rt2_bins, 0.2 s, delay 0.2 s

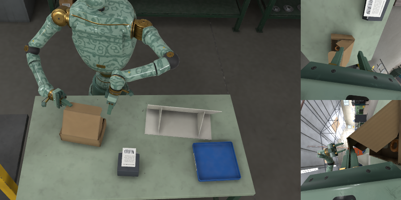R 484 -93 181, 45 88 11, 25 0 -97, 2. L 516 157 272, 33 -15 -93, 94 -1 34, 44. Base. Camera 1418 434 1699, -58 -4 -81, -17 98 7

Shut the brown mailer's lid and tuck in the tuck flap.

0 130 128 125 127 107 129 194 127 97 130 135 124 132 118 128 128 128
